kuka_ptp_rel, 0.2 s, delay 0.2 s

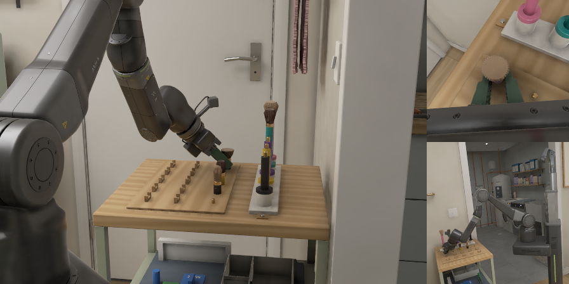R joints -35 62 80 -79 33 -61, 696 283 24, 66 -20 -73, -28 -96 0, 19. Torso joints 436. Base. Camera -149 -686 416, 62 74 -25, 77 -64 0

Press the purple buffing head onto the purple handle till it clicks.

PTP_REL {A1 -0.17, A2 -1.28, A3 -0.03, A4 2.00, A5 0.38, A6 -2.24}
GRIP(0.0)
